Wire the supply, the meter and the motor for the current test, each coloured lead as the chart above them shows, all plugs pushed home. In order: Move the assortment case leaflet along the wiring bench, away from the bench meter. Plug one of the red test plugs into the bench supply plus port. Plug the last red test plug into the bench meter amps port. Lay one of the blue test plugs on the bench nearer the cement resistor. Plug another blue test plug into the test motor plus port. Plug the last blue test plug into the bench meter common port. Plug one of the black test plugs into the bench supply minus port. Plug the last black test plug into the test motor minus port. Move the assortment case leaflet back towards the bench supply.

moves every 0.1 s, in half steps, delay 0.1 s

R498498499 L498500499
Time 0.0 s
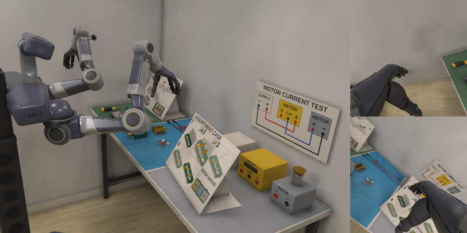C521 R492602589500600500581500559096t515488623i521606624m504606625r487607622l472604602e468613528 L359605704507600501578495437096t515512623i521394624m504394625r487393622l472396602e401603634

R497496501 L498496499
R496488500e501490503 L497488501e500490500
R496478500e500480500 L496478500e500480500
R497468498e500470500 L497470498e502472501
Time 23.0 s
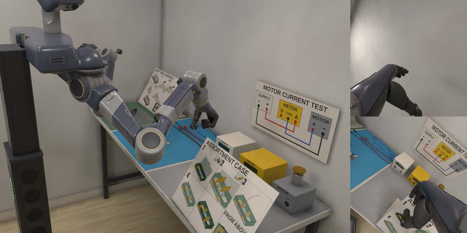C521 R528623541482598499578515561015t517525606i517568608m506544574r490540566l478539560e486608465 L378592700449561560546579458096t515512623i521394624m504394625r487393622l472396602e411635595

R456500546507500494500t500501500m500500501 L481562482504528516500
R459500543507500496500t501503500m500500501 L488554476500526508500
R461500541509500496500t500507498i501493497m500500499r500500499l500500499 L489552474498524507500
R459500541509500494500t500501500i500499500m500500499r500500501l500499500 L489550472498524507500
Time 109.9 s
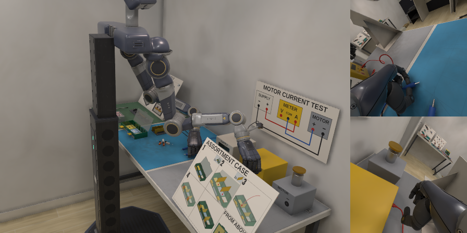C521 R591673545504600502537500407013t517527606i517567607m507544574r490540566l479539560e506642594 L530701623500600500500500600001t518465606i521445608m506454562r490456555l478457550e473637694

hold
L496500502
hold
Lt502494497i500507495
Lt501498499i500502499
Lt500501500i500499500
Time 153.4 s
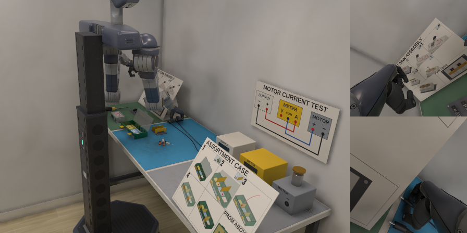C521 R511701741500600500587500549003t517534606i518560608m506543574r490540566l478539560e478635650 L438634786510594533417526450012t517472606i517434608m506457574r490459566l478461559e411646705

Ri500495500
Rt501501498i501497498r500500499l501500499
Rt501509494i502490494m500500497r500500497l501500497
Rt503517489i504484489
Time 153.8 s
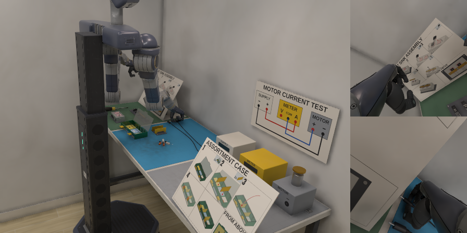C521 R511701741500600500587500549001t518535606i519558607m506543574r490540566l479539559e478635650 L438634786510594533417526450012t517472606i517434608m506457574r490459566l478461559e411646705

Rt503519488i504483489m500500497r500500497l501500497
Rt503519489i504482489m500500497r500500497l501500497
Rm500500497r500500497
Rm500500497r500500497l500500498
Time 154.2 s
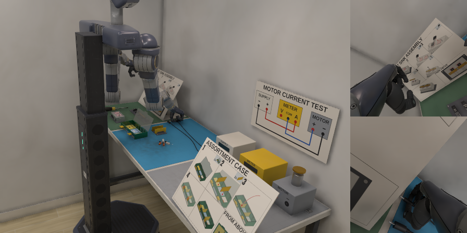C521 R511701740500600500587500549000t518537604i519557606m506543570r490540562l479539555e478635649 L438634786510594533417526450012t517472606i517434608m506457574r490459566l478461559e411646705

Rm500500497r500500497l500500498
R501496496
R503468489500502500500m500500497r500501497l500501498
R511434479500504500500
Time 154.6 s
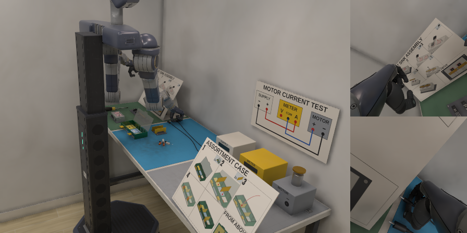C521 R511700740500600500587500549000t518537605i519557607m506543566r491540559l479539553e478636648 L438634786510594533417526450012t517472606i517434608m506457574r490459566l478461559e411646705

R524418457504510499500
R537416435508520498500i504482487m500501498r499501499l500501499
R547426418509526496500
R555438407511528495500
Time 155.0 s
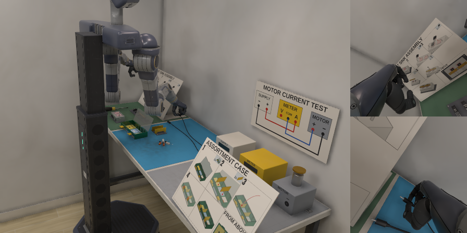C521 R517682729501600504592497539000t518537605i519557607m506544564r490541557l479541552e477641637 L438634786510594533417526450012t517472606i517434608m506457574r490459566l478461559e411646705

R557448401515530494500m500501499r500502499l500501499
R558456398516532492500
R558464396518534489500
R559470394516534490500
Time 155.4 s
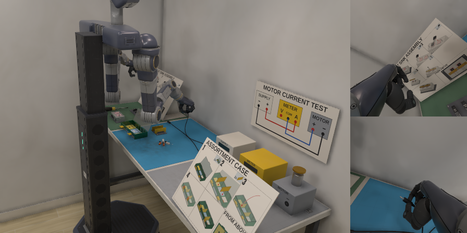C521 R530671708509598515598489516000t518537605i519557607m506545562r490543556l478542551e474645621 L438634786510594533417526450012t517472606i517434608m506457574r490459566l478461559e411646705

R559476394514536490500
R557480394514536490500
R553482393511536493500
R548486390507538494500
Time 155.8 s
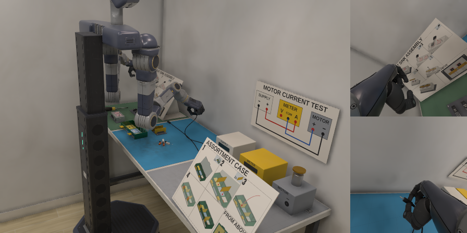C521 R543666685521595522597482487000t518537605i519557607m506545562r490543556l478542550e469646610 L438634786510594533417526450012t517472606i517434608m506457574r490459566l478461559e411646705

R535494386503538497500
R521500381501536502500
R504504381498536507500
R490510383497536511500
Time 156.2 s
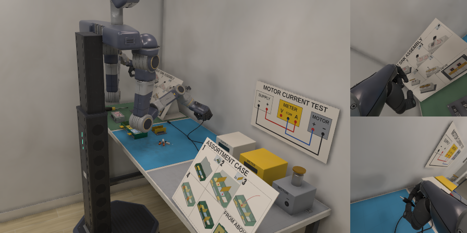C521 R550665659527595518590482460000t518537605i519557607m506545562r490543556l478542550e463645602 L438634786510594533417526450012t517472606i517434608m506457574r490459566l478461559e411646705

R484516382495536514500
R482520383494536516500
R481526385494534518500e478492479
R481532387494534518500
